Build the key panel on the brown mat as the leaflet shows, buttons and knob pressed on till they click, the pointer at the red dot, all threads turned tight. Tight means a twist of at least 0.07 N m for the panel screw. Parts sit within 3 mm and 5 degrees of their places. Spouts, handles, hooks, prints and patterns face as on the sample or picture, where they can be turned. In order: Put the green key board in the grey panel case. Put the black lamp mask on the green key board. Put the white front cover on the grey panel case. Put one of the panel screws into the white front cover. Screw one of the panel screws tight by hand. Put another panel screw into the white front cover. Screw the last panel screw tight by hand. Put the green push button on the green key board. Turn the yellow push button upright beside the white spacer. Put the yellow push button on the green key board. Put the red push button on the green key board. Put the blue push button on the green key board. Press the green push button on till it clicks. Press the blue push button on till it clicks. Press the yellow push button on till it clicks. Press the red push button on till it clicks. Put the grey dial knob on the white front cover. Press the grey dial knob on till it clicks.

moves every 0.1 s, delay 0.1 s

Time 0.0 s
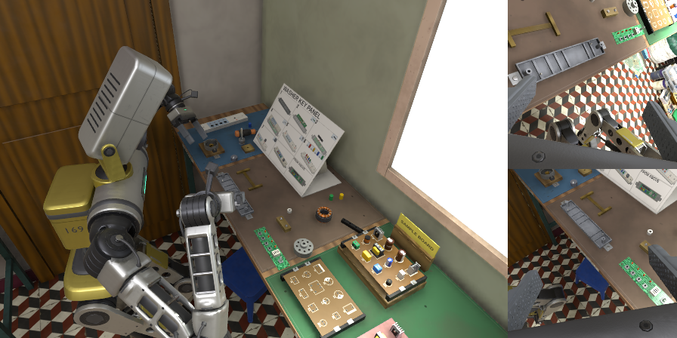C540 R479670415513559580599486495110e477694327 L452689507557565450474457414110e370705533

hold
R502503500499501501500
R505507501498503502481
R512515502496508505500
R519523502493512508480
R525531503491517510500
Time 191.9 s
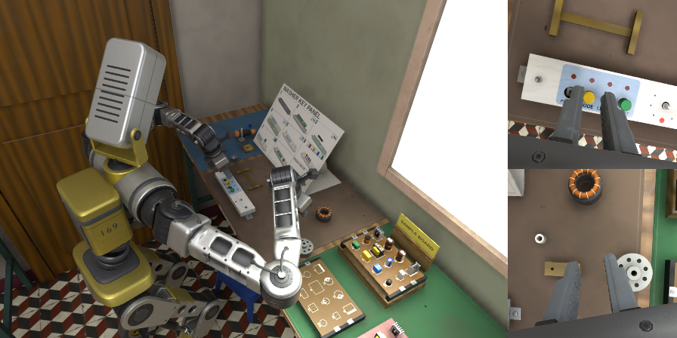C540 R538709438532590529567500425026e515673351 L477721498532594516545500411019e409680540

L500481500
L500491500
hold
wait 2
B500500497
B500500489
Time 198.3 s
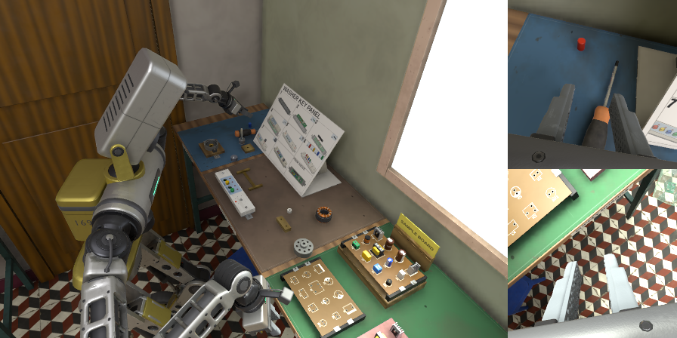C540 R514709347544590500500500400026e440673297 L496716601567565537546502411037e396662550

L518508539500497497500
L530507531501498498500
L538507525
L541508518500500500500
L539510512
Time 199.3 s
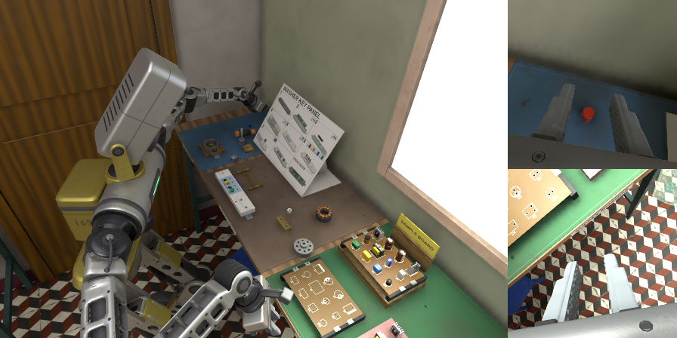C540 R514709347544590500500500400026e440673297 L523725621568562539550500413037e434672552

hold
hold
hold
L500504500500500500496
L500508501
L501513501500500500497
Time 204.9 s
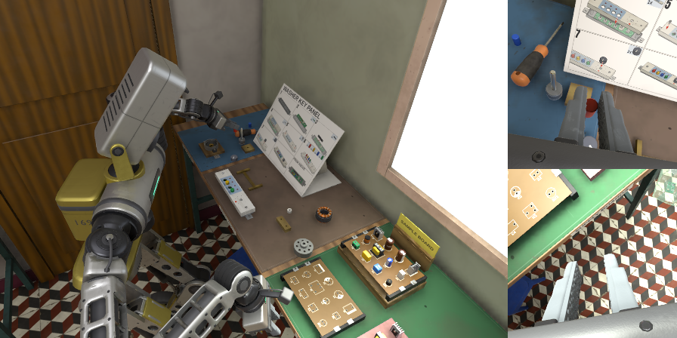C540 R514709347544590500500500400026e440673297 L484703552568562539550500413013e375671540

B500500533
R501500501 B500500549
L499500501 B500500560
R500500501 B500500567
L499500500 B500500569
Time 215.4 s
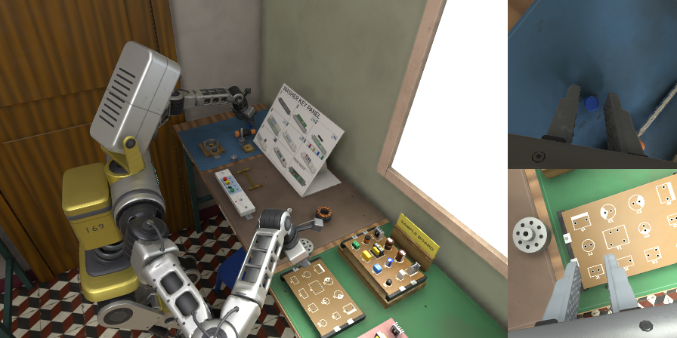C540 R535709392540590516537500407026e484673318 L498735609530588536577500436026e422674550

hold
L500500500500500500497
hold
L500500500500500500497
hold
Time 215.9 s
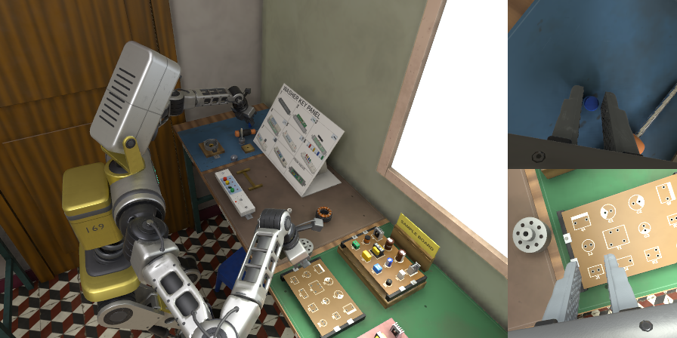C540 R535709392540590516537500407026e484673318 L498735609530588536577500436020e422674550

L500500500500500500497
hold
L500500500500500500497
hold
L500500500500500500497
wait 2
L500498500
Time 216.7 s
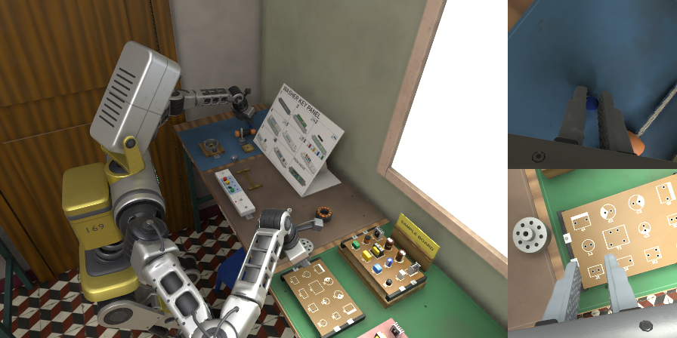C540 R535709392540590516537500407026e484673318 L498735609530588536577500436013e422674550

L500494500
L499487498500501500500
L499479496500502501500
L499471490499505502500
L498466482499508503500
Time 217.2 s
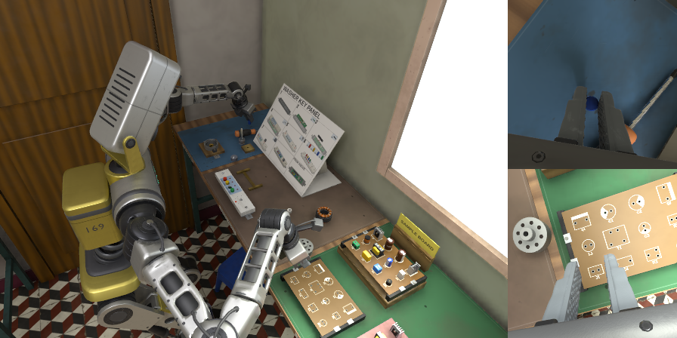C540 R535709392540590516537500407026e484673318 L498728608530589535575501434013e421672550

L496464472499513505500
L494464464498517506500
L494467458497520506500
L494471454497521507500
L493475451497523507500e486487501
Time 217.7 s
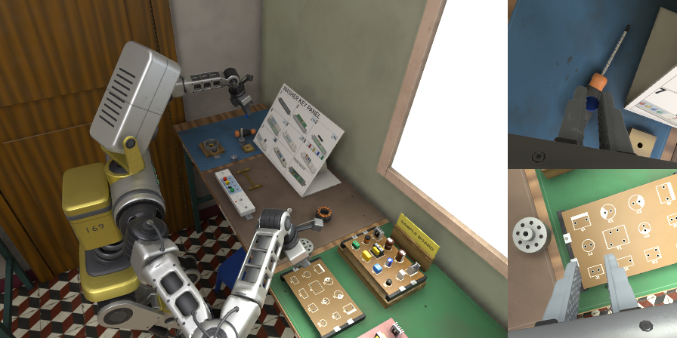C540 R535709392540590516537500407026e484673318 L495710590530592524554505416013e411664553

L493478449497525506500
L492482447496526505500
L493485445496526504500
L493490445496526503500
L493493444496527502500
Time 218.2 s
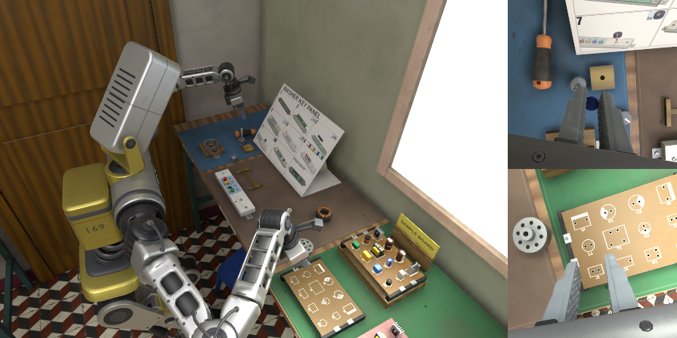C540 R535709392540590516537500407026e484673318 L491700563529596507511504401013e405660554

L492497443495528502500
L492500443495528501500
L492505444496528499500
L492509444496527498500
L492513445495526497500e501503500
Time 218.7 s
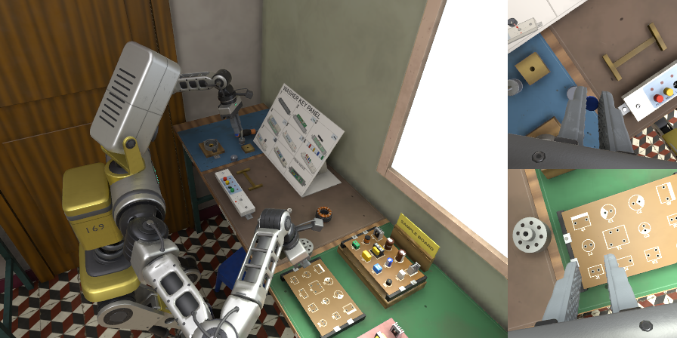C540 R535709392540590516537500407026e484673319 L486700534526596487462498408013e402661554

L493516446495526496500e502502500
L493520448495525495500
L493524450495524495500
L493528453496522495500
L494531457496520494500
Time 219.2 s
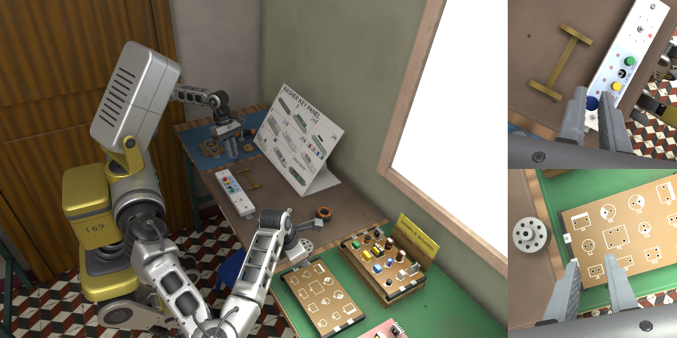C540 R535709392540590516537500407026e484673318 L482710506523592468424496435013e404663554

L494532465496516494500
L496530473497512495500
L497523482498508497500
L498515490499505499500
hold
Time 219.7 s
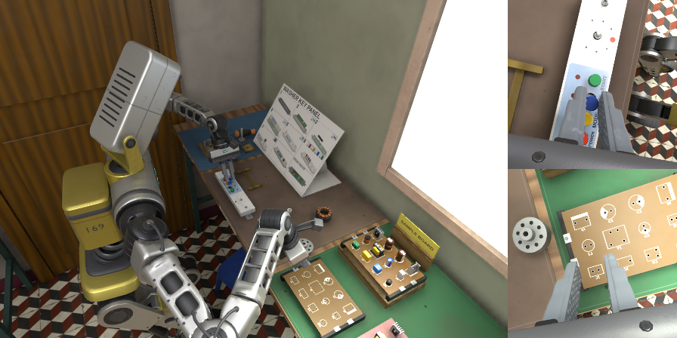C540 R535709392540590516537500407026e484673318 L479724491521588458411500454013e407670554

L500502499
hold
hold
L500501501
L500503501501500499500
L500506500
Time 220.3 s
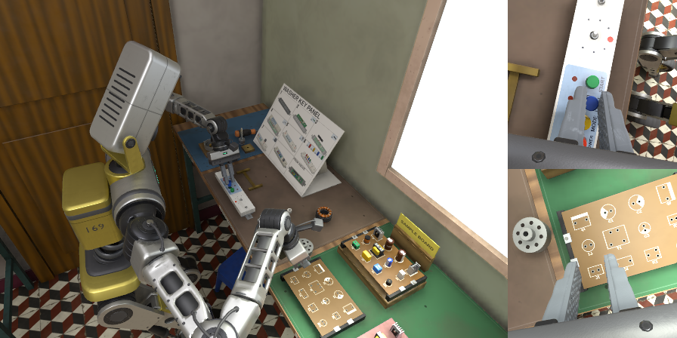C540 R535709392540590516537500407026e484673318 L479726491521588458411500455013e408671554

L500507500501500499500
L500507500501500500500
L500506500
L500504500
L500502500
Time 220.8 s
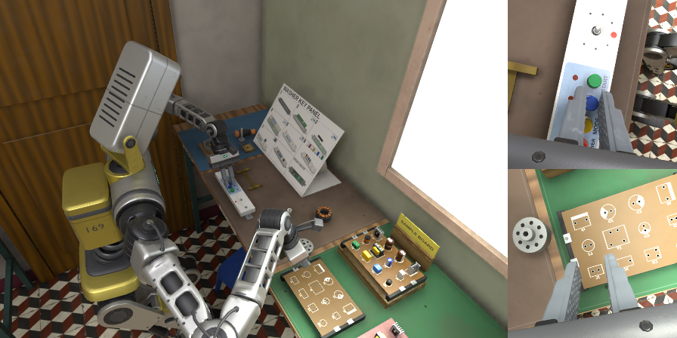C540 R535709392540590516537500407026e484673318 L479729491521589460411501455013e408672553

L500501500
hold
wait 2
L500501500
L500502500
L500503500
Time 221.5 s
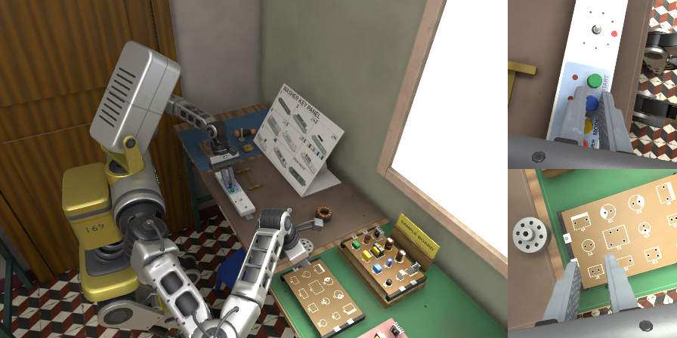C540 R535709392540590516537500407026e484673318 L479730491521589460411501455013e408672553

L500504500
L500504500
L500503500
hold
hold
L500502500500500500506
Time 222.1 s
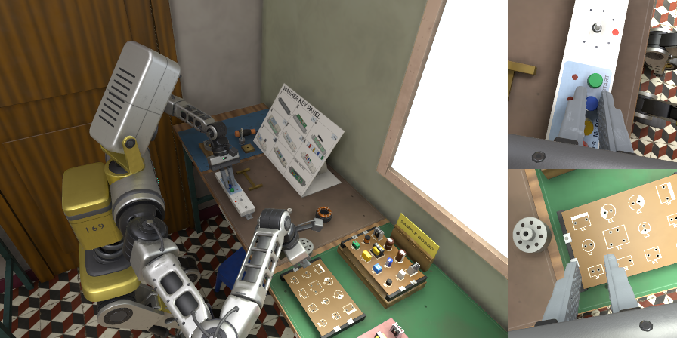C540 R535709392540590516537500407026e484673318 L479731491522589460411502455013e408672553

hold
hold
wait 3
L500497500
L500493500501500500500
L501489500503500502500
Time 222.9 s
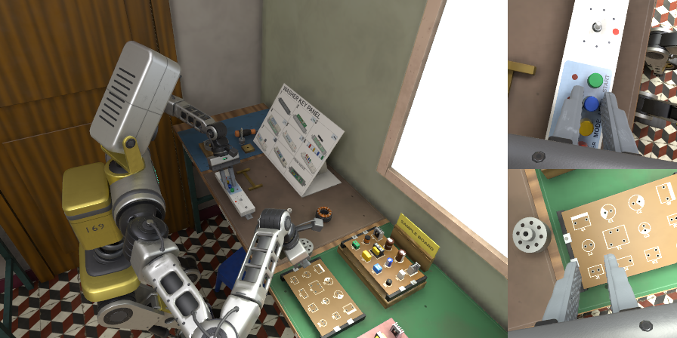C540 R535709392540590516537500407026e484673318 L479731491522589460410502455019e408673553

L501487498507500504500e515489498
L502492495513500508500e533485494
L503498493519500511497
L504503493522500512500
L504504494521500510497
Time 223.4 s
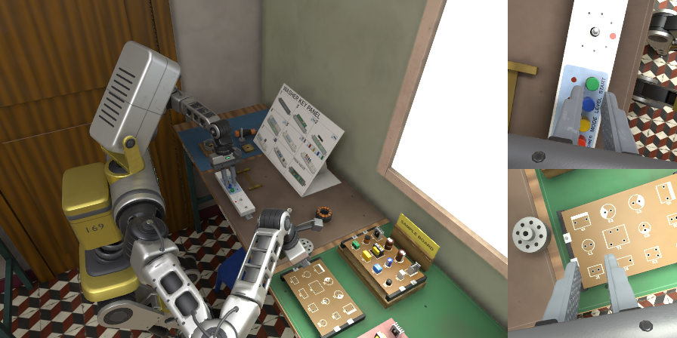C540 R535709392540590516537500407026e484673318 L480727489512596476410500456018e421667550

L502504496515500508497
L501503498508500505497
L501503499503500502497
L500504500501500500497
L500505500
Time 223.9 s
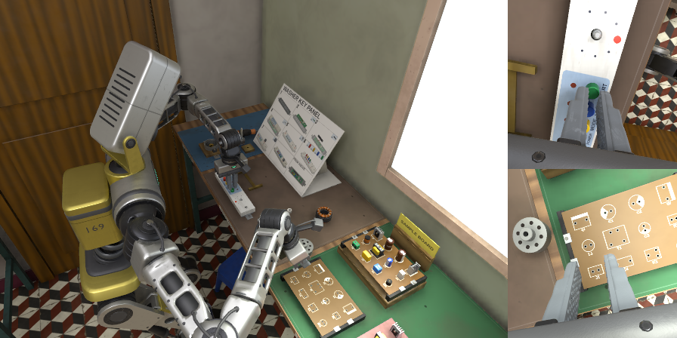C540 R535709392540590516537500407026e484673318 L481729487500600500410500456010e436664543

L500506500500500500497
L500505500
L500504500
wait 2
L500506500
L500508500
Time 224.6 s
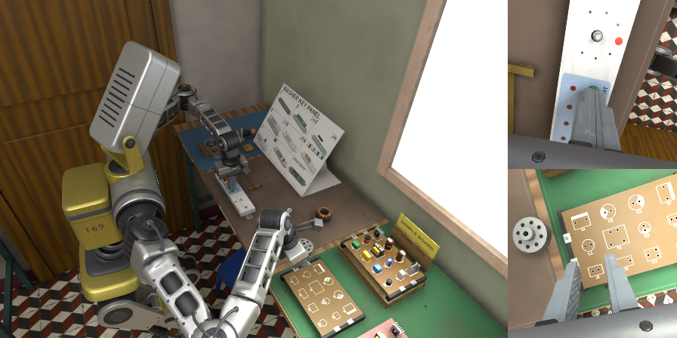C540 R535709392540590516537500407026e484673318 L481730487500600500410500456000e437664543

L500512500
L500516500
L500518500
L500520500
hold
hold
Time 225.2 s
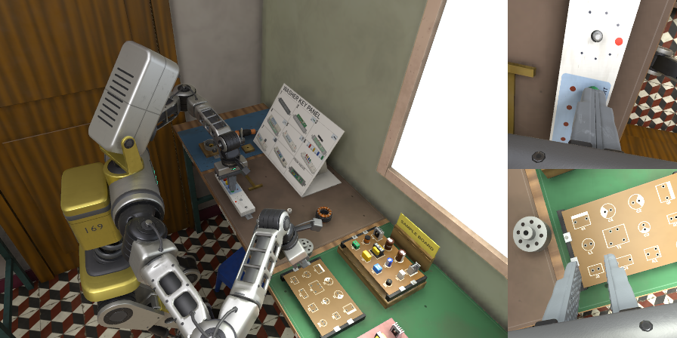C540 R535709392541590517537500407026e484673318 L481731487501600501410501456000e437665543

L500515500
L500510500
L499503501
L498496503
L496493508
L495494511
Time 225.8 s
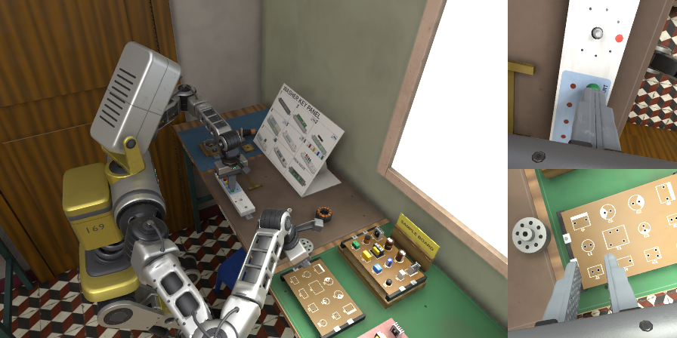C540 R535709392540590516537500407026e484673318 L481730488500600500410500455000e436665543

L494500511
L495505509
L497508505
L499510501
L500512500
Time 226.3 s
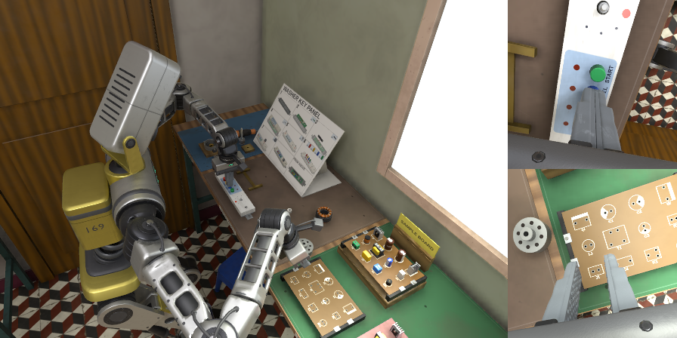C540 R535708392540590516537500407026e484673318 L478730492500600500410500456000e431665546

L500516500
L500518500e501504500
L500520500
hold
hold
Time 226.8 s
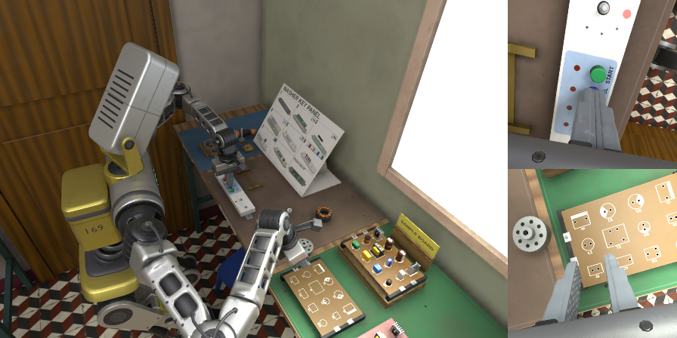C540 R535708392541590517537500407026e484674319 L479731492501600501410501456000e431664546

hold
L500515500
L499510500
L499503502
L498496504
L496493508
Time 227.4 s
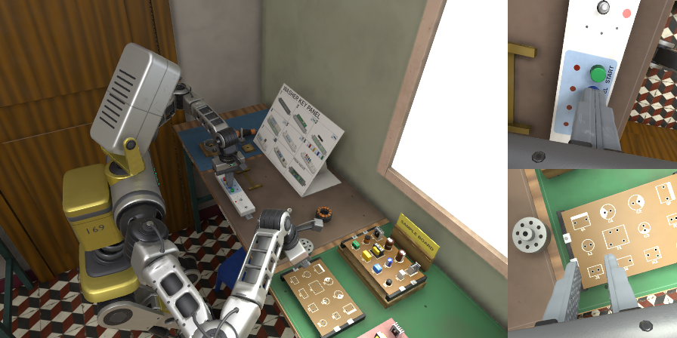C540 R535709392540590516537500407026e484674319 L478730492500600500410500456000e431664546

L494494510
L494500510
L496505509
L498509505
L499511502
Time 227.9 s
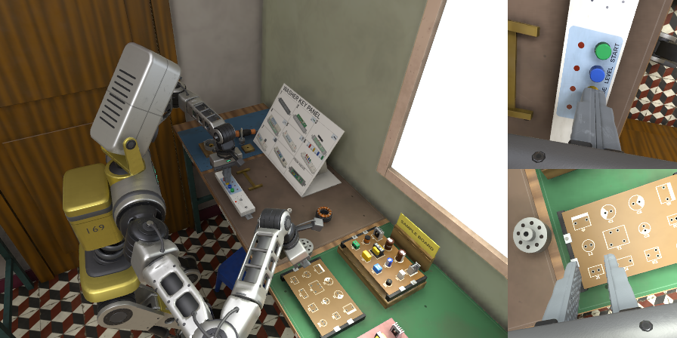C540 R535708392540590516537500407026e484674319 L476730497500600500410500455000e426664548

L500512500
L500516500
L500519500
L499520501
L499520501
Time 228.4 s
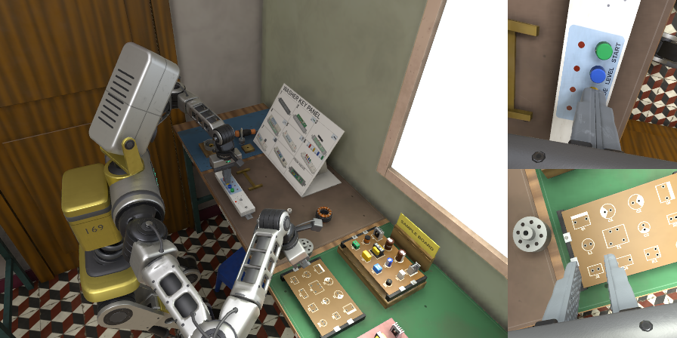C540 R535708392541590517537500407026e484673319 L476731497501600501410501456000e426665548

hold
hold
L500515501
L499510501
L499503502
L498496504
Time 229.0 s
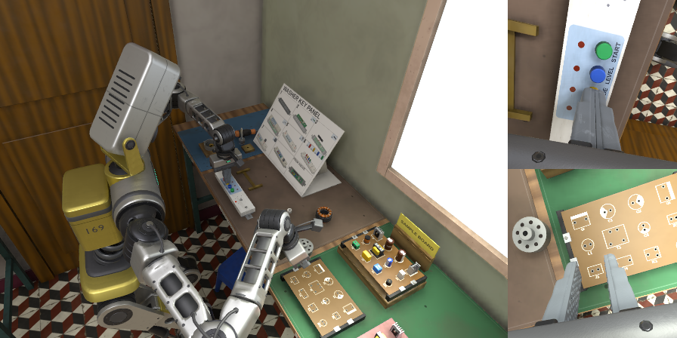C540 R535709392540590516537500407026e484674318 L476731497500600500410500456000e426665548

L496493508
L495494510
L494500511
L495505509
L497509505e497500501
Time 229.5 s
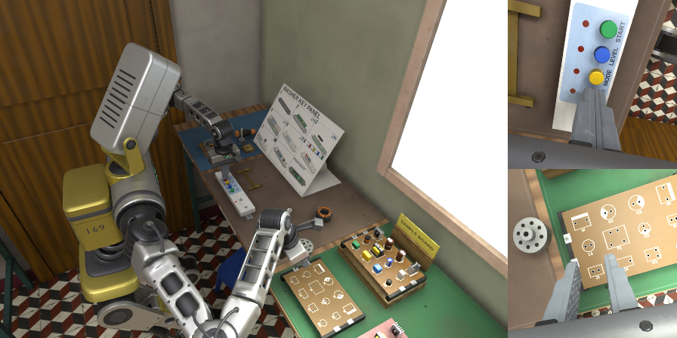C540 R535708392540590516537500407026e484674319 L474729502500600500410500455000e421665550

L499511502
L500512501
L500516501
L500518501
L500520501
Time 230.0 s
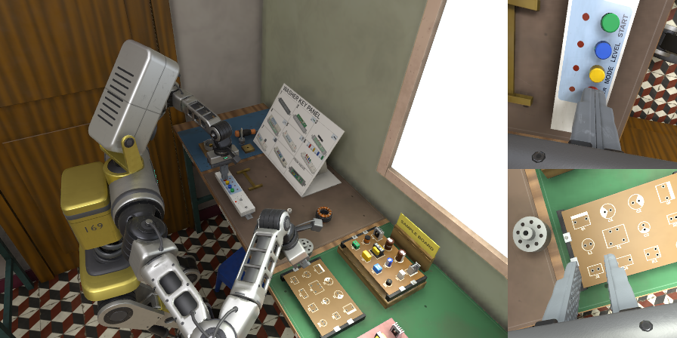C540 R535708392541590517537500407026e484672318 L473731503501600500410501456000e420665551

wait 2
L500518501
L500514501
L500508501
L501500501
L501491503500497500500
